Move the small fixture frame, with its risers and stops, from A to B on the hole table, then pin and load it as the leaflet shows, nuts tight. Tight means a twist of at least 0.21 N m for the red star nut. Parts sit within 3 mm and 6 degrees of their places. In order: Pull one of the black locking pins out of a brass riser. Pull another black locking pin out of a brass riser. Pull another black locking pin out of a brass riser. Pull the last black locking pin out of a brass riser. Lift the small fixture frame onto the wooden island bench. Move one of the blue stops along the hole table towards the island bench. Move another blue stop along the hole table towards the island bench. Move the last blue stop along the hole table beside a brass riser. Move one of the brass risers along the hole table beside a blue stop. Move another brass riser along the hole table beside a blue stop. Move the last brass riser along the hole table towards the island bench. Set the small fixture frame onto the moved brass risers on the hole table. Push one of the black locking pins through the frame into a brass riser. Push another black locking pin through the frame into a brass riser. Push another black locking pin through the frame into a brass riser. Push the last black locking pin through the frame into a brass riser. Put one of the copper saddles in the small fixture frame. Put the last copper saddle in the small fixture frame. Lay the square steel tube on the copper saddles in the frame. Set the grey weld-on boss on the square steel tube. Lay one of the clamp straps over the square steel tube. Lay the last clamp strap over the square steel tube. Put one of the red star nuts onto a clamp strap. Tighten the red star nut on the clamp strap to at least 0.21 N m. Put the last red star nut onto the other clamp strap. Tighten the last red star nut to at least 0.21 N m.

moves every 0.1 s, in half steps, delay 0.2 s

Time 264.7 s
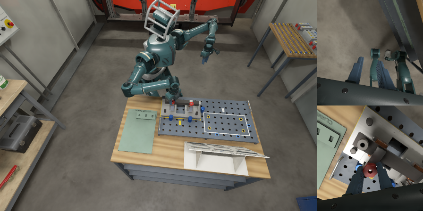C555 R522725417501600499583500556029e448683415 L597719523501600500424501435030e615671595

R500500500500616500500
R500500500500614500500
R500500500500614500500
R500500500500614500500e498492501
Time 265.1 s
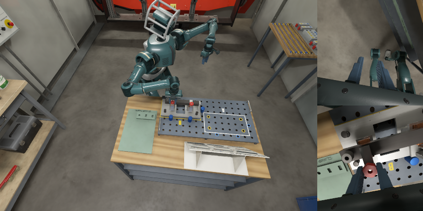C555 R522725417500600499597499476029e448682415 L597719523501600500424501435030e615671595

R500500500500616500500
R500500500500616500500
R500500500500614500500
R500500500500616500500e498494501
